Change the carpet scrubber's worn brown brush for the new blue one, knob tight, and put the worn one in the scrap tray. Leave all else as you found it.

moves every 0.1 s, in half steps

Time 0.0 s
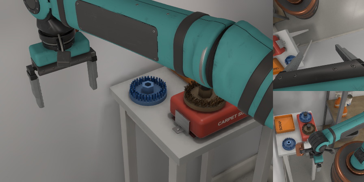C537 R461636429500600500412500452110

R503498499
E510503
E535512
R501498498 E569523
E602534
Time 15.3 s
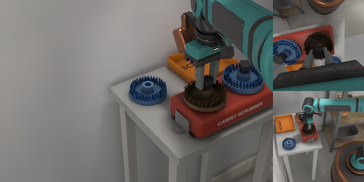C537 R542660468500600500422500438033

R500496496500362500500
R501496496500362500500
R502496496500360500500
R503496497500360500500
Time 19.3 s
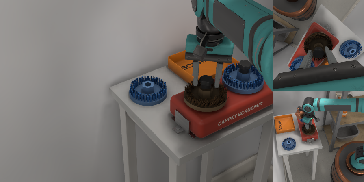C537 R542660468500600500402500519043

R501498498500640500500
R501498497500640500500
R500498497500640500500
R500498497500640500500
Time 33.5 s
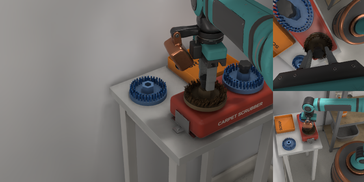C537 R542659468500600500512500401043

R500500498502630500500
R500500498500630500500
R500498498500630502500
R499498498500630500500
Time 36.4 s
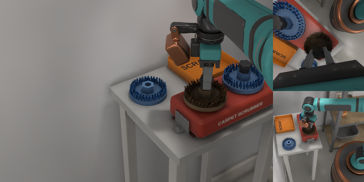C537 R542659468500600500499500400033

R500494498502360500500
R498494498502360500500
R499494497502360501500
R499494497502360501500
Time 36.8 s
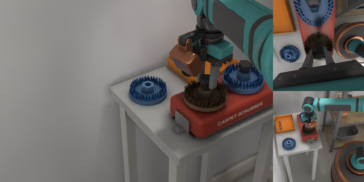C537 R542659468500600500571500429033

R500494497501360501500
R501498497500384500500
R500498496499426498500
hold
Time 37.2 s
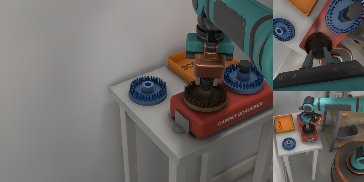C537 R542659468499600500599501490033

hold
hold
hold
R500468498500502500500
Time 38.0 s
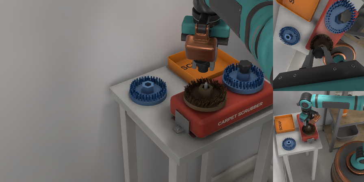C537 R539650475500600500594500465033

R452488613501632502500
R450510611501634502500
R452536606501630502500
R462568587501606501500
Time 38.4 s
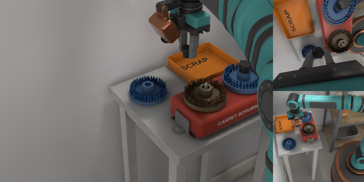C537 R531652493500600499545499410033

R473596563502578501500
R484614533502544501500
R492622512
R498620502
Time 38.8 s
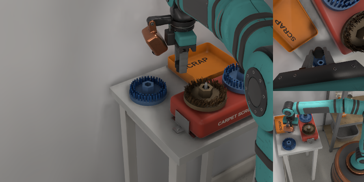C537 R528671500500600500520500402033

R498612498
R498590498
R498566498
R500538498
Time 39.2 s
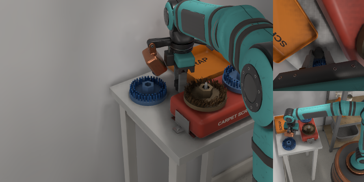C537 R528686500500600500520500402033

hold
hold
hold
hold
R498498498500502500512
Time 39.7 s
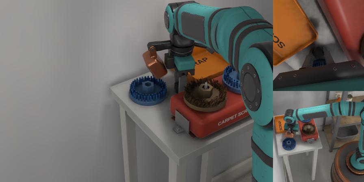C537 R528687500500600500520500402033

hold
hold
hold
R500482498
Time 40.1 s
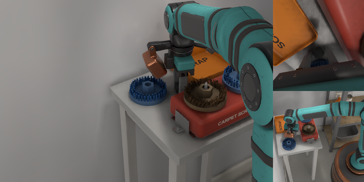C537 R528687500500600500519500402045

R500452498
R500414498
R500384498
R502368488500508502500
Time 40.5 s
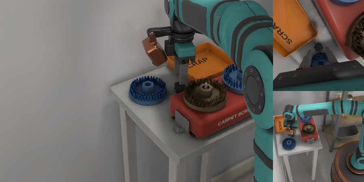C537 R528674500500600500519500402045

R508368471498524510500
R515384450498544520500
R522416433500564528500
R528446422503578534500
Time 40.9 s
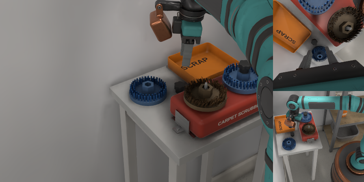C537 R531656492489599501493500400045

R531472416506586536500
R531486415513588537500
R534494417517588535500
R534496419522586532500
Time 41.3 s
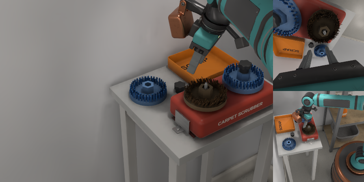C537 R536654479473595518446500416045

R537500422523584529500
R533504431522574523500
R526510448518556516500
R516520469513536509500
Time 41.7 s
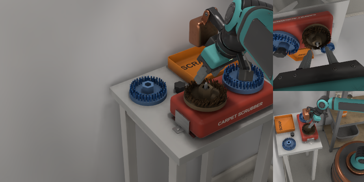C537 R541655468472587540417500444045

R505536489
R500548500
R497554505
R496546507
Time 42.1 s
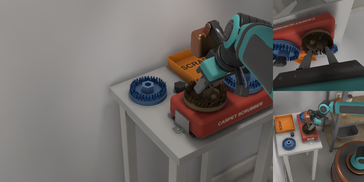C537 R541663469474586543415500448045

R498528503
R499512502500500500500
hold
hold
hold
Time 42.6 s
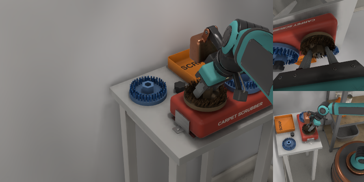C537 R541666469474586543415500448045

R499498497500500500478
hold
hold
hold
R501484498
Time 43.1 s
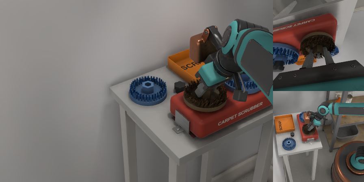C537 R541666469474586543415500448031

R501456498
R501428498
R501412498
R500418500
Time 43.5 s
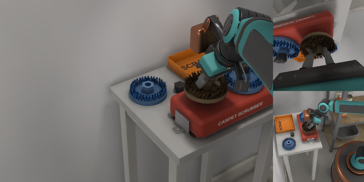C537 R541657469474587543415500448031

R501436505500502500500
R503456523500506500500
R507472551500514500500
R511484583500522500500
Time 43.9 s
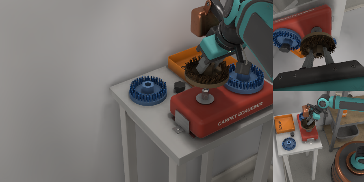C537 R542649472475587543413500451031

R516490615500530500500
R518494634502534501500
R518496641502538501500
R520498642502538501500
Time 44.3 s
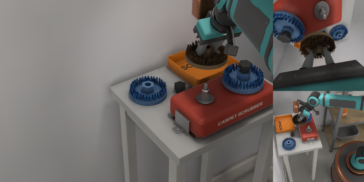C537 R544648490482587546407500464031

R519498640502538501500
R519508637502538499500
R517526629502540499500
R515552612502540498500
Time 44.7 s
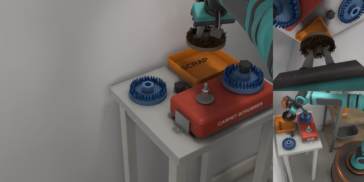C537 R547649516494587549401500488031

R512582584500538500500
R509598553500532500500
R506596524500524500500
R502576506502516500500
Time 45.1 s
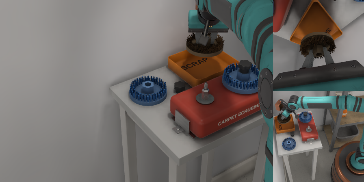C537 R549664527504587549400500508031

R502544498502510500500
R500518496
hold
hold
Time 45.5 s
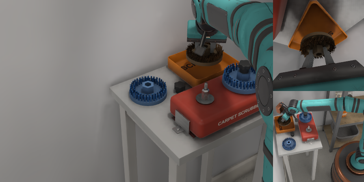C537 R549670528506587550401500512031

hold
R500520498
R500542498
R500556498
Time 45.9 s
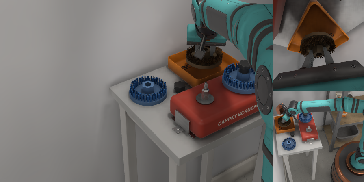C537 R549673528506587550401500512031

R500552496
R500538496
R500530496
hold
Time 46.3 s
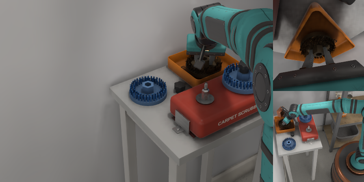C537 R549681528506587550401500512031

R500508498
hold
hold
hold
R498496498500500500513
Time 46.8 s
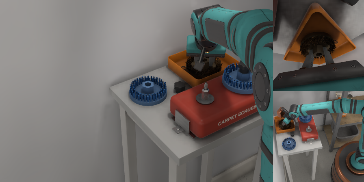C537 R549682528506587550401500512031

hold
hold
hold
R500482498
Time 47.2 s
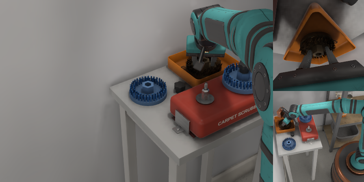C537 R549682528506587550401500512044

R500454498
R491428489
R471412475502498500500
R444424456502496500500
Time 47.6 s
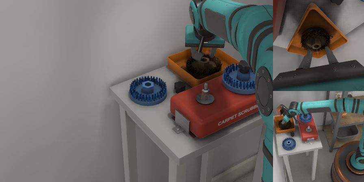C537 R547672526506586550401500511044

R416448440
R399472427504494500500
R389488421504494500500
R387494419504494500500
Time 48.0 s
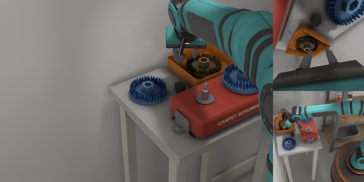C537 R533667516505585552400500509044

R386496418504494500500
R387502417502494500500
R387508418502494502500
R401522429502494502500
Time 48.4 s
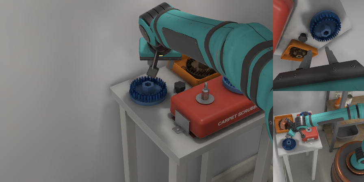C537 R512668501503584554400500506044

R423538445
R452540464
R475528481
hold
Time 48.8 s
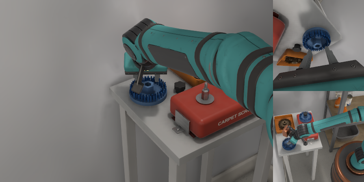C537 R504674496502584554400500504044

hold
hold
hold
R504516506
R507534514
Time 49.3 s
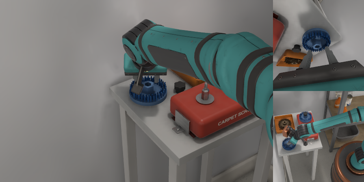C537 R504675496502584554400500504044

R507550518
R505552516
R502538510
hold
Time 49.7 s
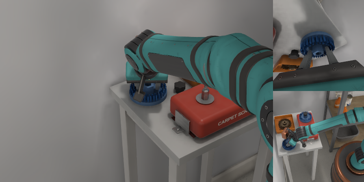C537 R505683499502584554400500504044

hold
hold
hold
R500498498502500500478
hold
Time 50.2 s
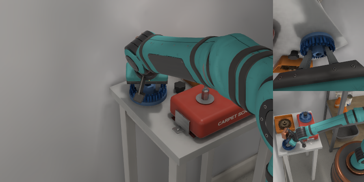C537 R505683499502584554400500504041

hold
hold
R502478498
R502446498
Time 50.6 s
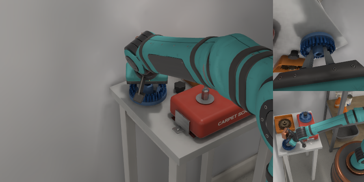C537 R505683499502584554400500504031

R502406498
R502376498
R512366490500494500500
R529368475500486500500
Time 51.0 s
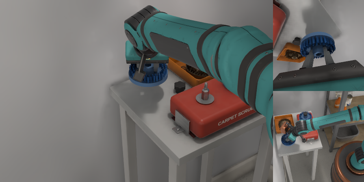C537 R506664498501584554400500503031

R554390454500474500500
R577422435500464500500
R596456422500456500500
R605480416500452500500
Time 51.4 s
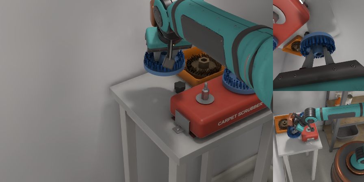C537 R518652488490584553402500482031

R608492412502452500500
R607496411502452500500
R599496416501454498500
R584496426501460498500
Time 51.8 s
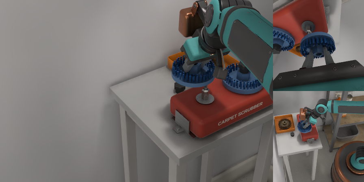C537 R535651474476584549410500457031

R560498448501470498500
R533498470
hold
R505498496498498499500
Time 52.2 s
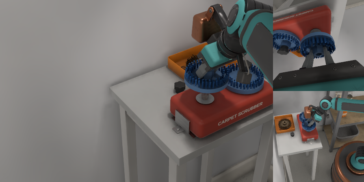C537 R541651469471584547415500448031

hold
hold
R501514498
R500530500
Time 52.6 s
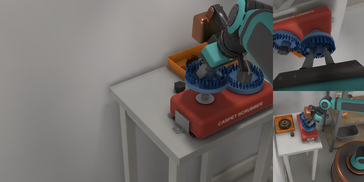C537 R541652469472584546415500448031

R500540500
R500540500
R499534497
R500532496
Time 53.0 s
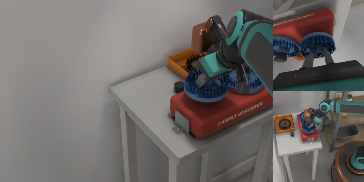C537 R541659469471584546415500448031

R499528497
R501528498
R501528498
R501524498
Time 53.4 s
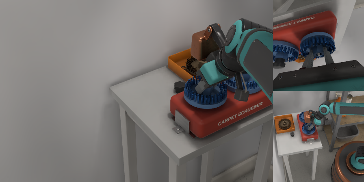C537 R541664469471584546415500448031

R501518498
hold
hold
hold
R499500497500500500513
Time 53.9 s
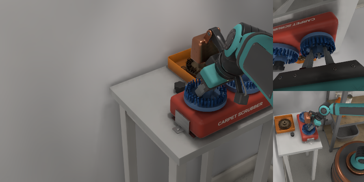C537 R541666469471584546415500448031

hold
hold
hold
R501492498
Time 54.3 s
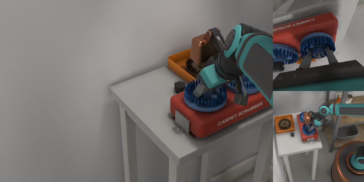C537 R541666469472584546415500448044

R503468495
R506444490
R506432490
R504438493500496500500
